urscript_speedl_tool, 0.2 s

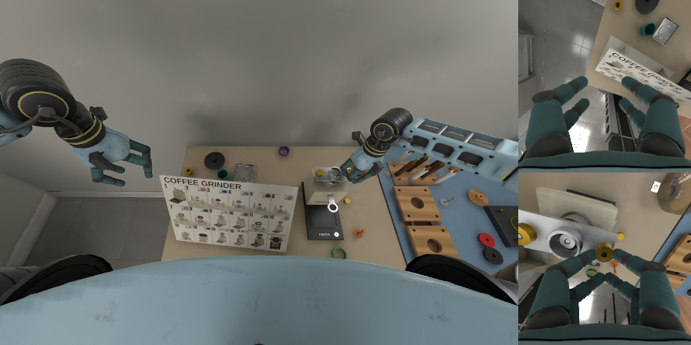R 316 569 289, 1 99 -11, 97 2 23, 19, tips 18 -18 131, 19 18 131, -19 6 127, -19 -6 127. L -297 399 215, 0 100 0, 94 0 35, 44, tips 19 30 131, 19 -30 131, -19 -31 131, -19 30 131. Base. Head 0 62. Camera 1524, 0 88 47, 100 0 0

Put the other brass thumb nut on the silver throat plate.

speedl(in_tool([0.006, -0.036, -0.011, 0.43, -0.45, 2.01]), a=5) # right
rq_move(245) # right
set_thumb([0.000, 0.000, 0.000]) # right
set_index([0.000, 0.000, 0.000]) # right
set_middle([0.000, 0.000, 0.000]) # right
set_ring([0.000, 0.000, 0.000]) # right
speedl(in_tool([0.001, -0.002, 0.001, 0.00, 0.00, 0.00]), a=5) # left
rq_move(153) # left
set_thumb([0.000, 0.000, 0.000]) # left
set_index([0.000, 0.000, 0.000]) # left
set_middle([0.000, 0.000, 0.000]) # left
set_ring([0.000, 0.000, 0.000]) # left
set_base([0.000, 0.000, 0.00])
set_head([0.00, 0.00])
